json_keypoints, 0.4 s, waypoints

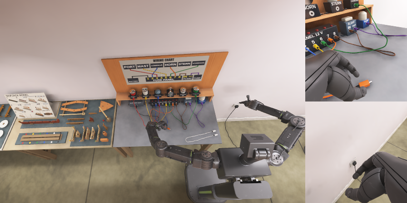R 613 -270 181, 43 47 -77, 34 -88 -34, 12, tips 12 22 105, 13 57 105, 6 37 62, -8 33 55, -18 33 50. L 439 445 63, -27 -51 -82, -88 47 0, 12, tips 12 -22 104, 13 -57 105, 6 -36 63, -8 -34 55, -18 -32 50. Base. Camera -113 492 1538, 50 5 -87, -2 -100 -6
{"right": {"points": [561.1, -326.6, 273.6, 607.3, -256.2, 186.7, 618.2, -284.2, 175.7], "thumb": [12.4, 22.1, 104.6], "index": [12.8, 56.8, 105.3], "middle": [5.6, 36.5, 62.1], "ring": [-8.0, 33.5, 55.2], "little": [-17.9, 32.9, 50.2]}, "left": {"points": [471.2, 505.8, 161.4, 424.7, 452.3, 63.3, 452.9, 437.3, 63.3], "thumb": [12.3, -22.2, 104.1], "index": [12.7, -57.3, 104.9], "middle": [5.6, -36.3, 62.6], "ring": [-8.4, -33.8, 55.2], "little": [-18.1, -32.5, 50.4]}, "base": [0.0, 0.0, 0.000]}

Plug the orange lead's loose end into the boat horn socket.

{"right": {"points": [561.1, -326.6, 273.6, 607.4, -256.2, 186.6, 618.2, -284.0, 175.7], "thumb": [12.2, 22.2, 104.6], "index": [12.7, 56.3, 105.3], "middle": [5.6, 36.6, 62.3], "ring": [-8.1, 33.4, 55.3], "little": [-17.8, 33.0, 50.4]}, "left": {"points": [480.8, 487.5, 127.7, 433.1, 434.7, 29.5, 463.6, 418.5, 29.5], "thumb": [12.3, -20.2, 104.1], "index": [12.7, -58.3, 104.9], "middle": [5.6, -36.4, 62.8], "ring": [-8.5, -33.9, 54.3], "little": [-17.8, -32.4, 50.4]}, "base": [0.1, -0.1, 0.000]}
